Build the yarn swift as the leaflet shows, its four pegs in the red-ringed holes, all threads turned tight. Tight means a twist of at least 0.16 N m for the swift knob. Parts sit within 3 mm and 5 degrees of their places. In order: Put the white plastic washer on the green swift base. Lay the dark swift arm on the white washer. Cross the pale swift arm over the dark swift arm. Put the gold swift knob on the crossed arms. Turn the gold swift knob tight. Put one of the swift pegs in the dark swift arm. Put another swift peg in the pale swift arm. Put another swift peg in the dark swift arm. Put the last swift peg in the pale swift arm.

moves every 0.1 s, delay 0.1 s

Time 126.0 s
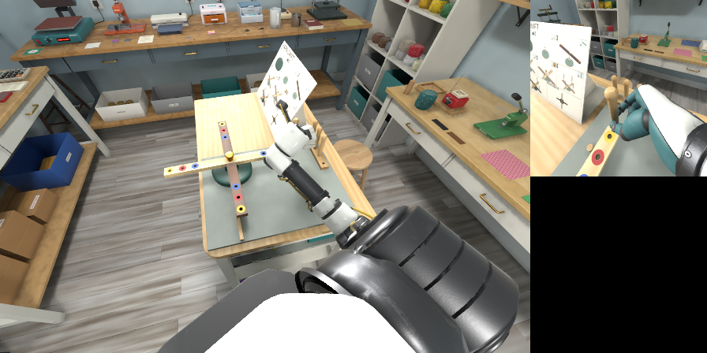C552 R517634400470579553587500550003t515534624i516560625m507545563r490542556l478541551e549626296 E463552

R448498523500487500500r500502499
R449501524500486500500
R450502525501487500500
R449501524501487501500
R448500524500488501500
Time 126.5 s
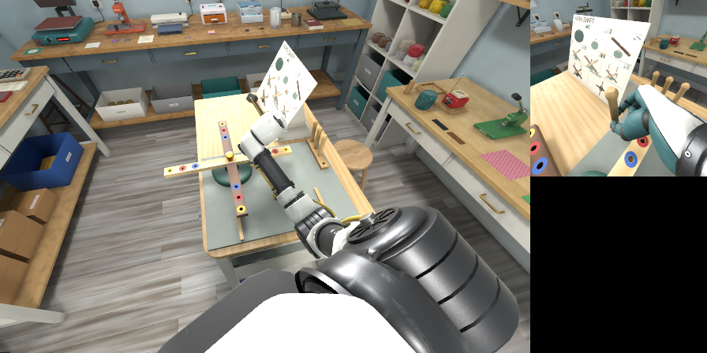C552 R494635411460579546575500566003t515534624i516560625m507545563r490543556l478541551e526624302 E463552

R448498523500489501500
R448496521501490500500
R448495520501490500500
R448494519500491500500
R453495517500492500500
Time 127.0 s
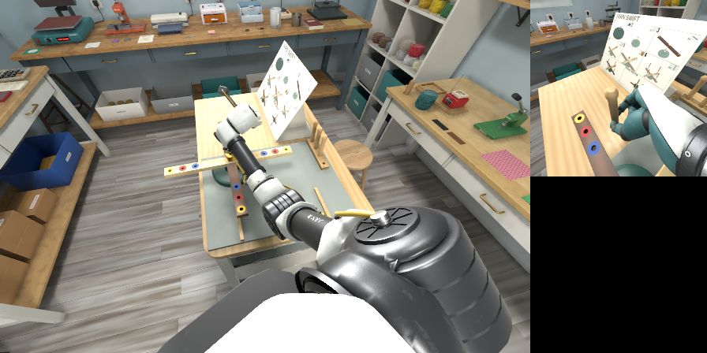C552 R466634423451579537561500579003t515534624i516560625m507545563r490543556l478541551e506614311 E463552

R459499515500494501500
R471505511501495501500
R483510506
R493510501500499500500
R498506499
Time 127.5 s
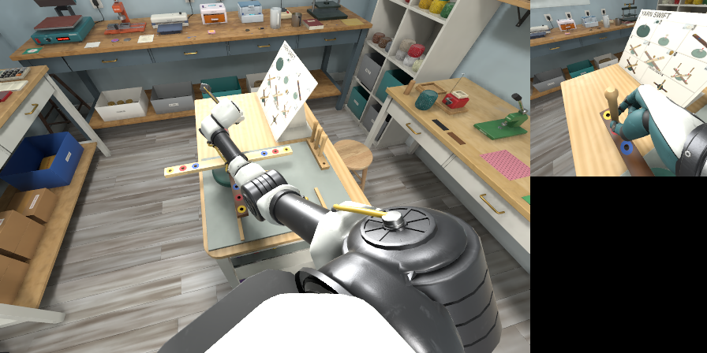C552 R455638427449579534556500583003t515534624i516560625m507545563r490543556l478541551e498605315 E463552

hold
hold
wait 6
R501497497
hold
R501497497
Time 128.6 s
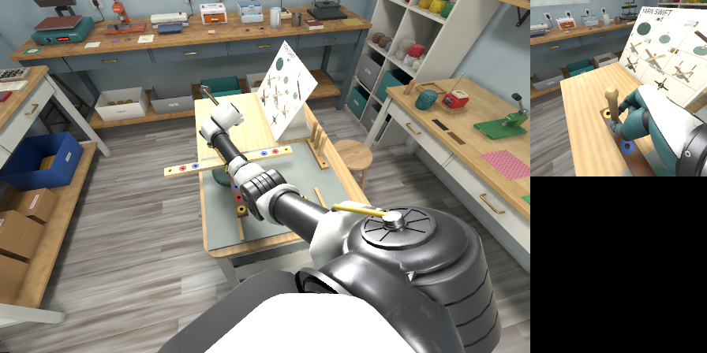C552 R455638427449579534556500583003t515534624i516560625m507545563r490543556l478541551e498605315 E463552

hold
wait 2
R500501497
R499504496
R499507496
R499507497
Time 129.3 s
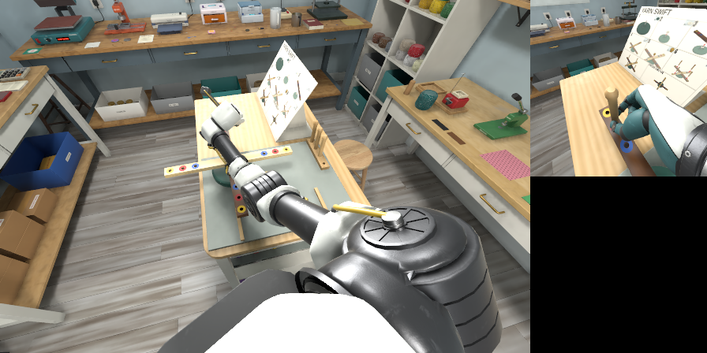C552 R455639426449579534556500583003t515534624i516560625m507545563r490543556l478541551e498606315 E463552

R500507498
R500506499
R500505499
R500501499
hold
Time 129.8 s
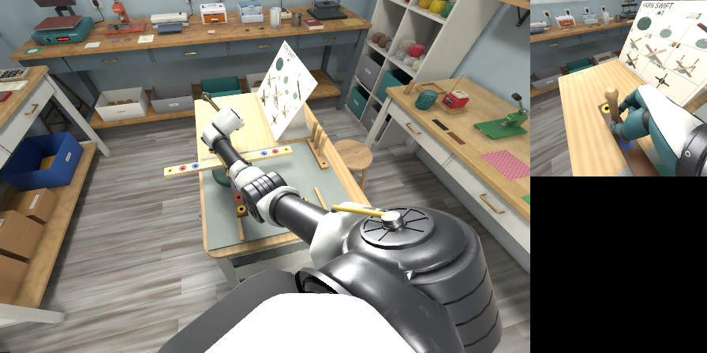C552 R455643426449579534556500583003t515534624i516560625m507545563r490543556l478541551e498606315 E463552

hold
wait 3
Rt501505499i501495499
Rt499500500i500499500
Rt500498500i500502500
Rt500496500i500504500
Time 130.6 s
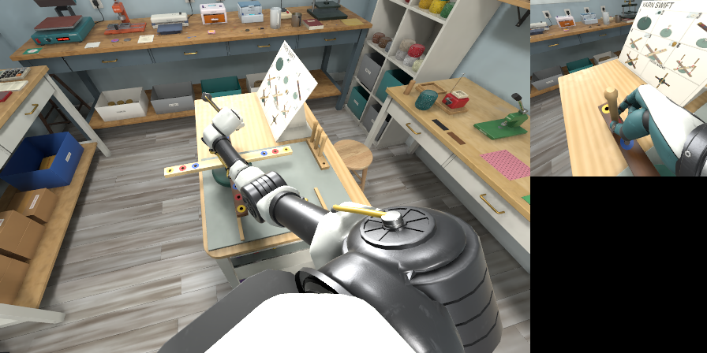C552 R455643426449579534556500583005t515533624i516561625m507545563r490543556l478541551e498606315 E463552

Rt500493500i499508500m500500502r500499502l500499502
Rt500492500m500500504r500497503l500499504
Rt500495500m500499504r500499505l500499503
Ri500502500m500499507r500499503l501499505
Rm500500504r500501505l501499504
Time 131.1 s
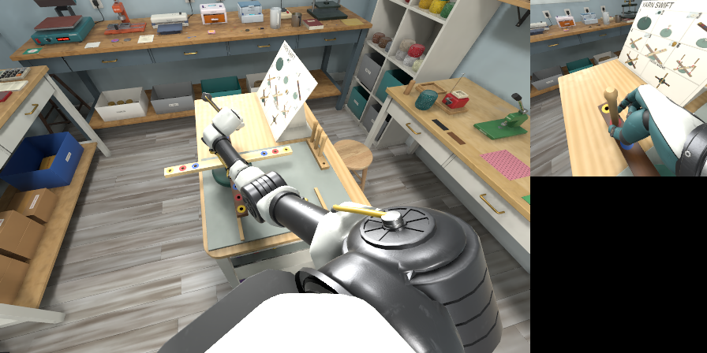C552 R455643426449579534556500583017t515525624i515569625m507544568r490541560l478540555e498606315 E463552

Rm499501504r500499505l501499504
R503497496m499500502r500499505l500500502
R508494493m500500502l500500501
R518492488500501500500m500500502l500500501
R527490485500503500500m500500502
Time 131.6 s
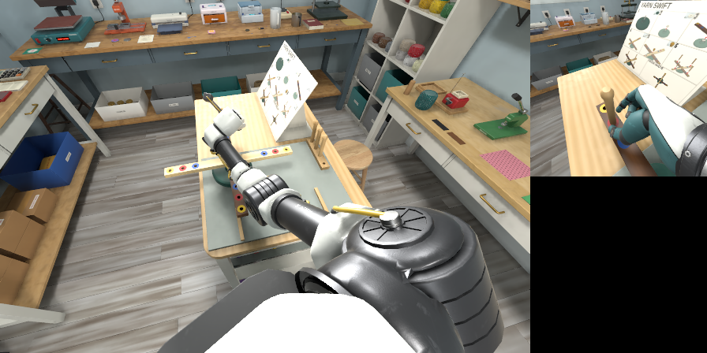C552 R458642424449579535556500583017t515525624i515570625m506544572r490540566l478539559e501610312 E463552

R538492481500506500500
R547494480500510499500
R553498478500512499500m500500501
R555499478500513500500
R555500476500513500500
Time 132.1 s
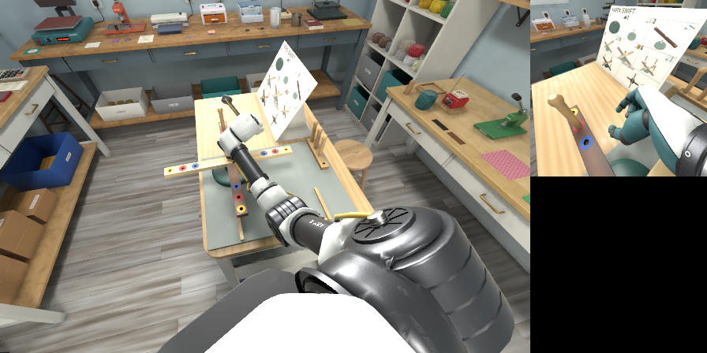C552 R481640415455579542569500573017t515525624i515570625m506544574r490540566l478539560e516622304 E463552

R554499475500512500500
R554499472501511500500
R553498470501510500500
R553498468500509500500
R551497469500508500500
